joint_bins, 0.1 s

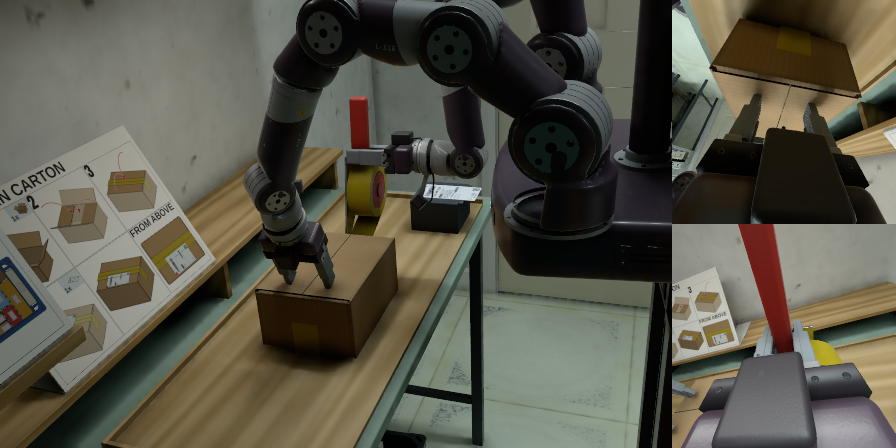R joints 21 10 96 81 -15 -97 5, 440 -275 255, 99 -11 -1, -11 -99 -12, 26. L joints -11 48 24 85 53 32 48, 460 14 140, -5 -42 -90, 99 -10 0, 61. Torso joints 789. Base. Camera 69 1061 740, 28 -87 -41, -96 -26 -9

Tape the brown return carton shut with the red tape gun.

122 133 122 132 134 126 128 44 128 129 128 127 129 128 127 168 129 128 128 128
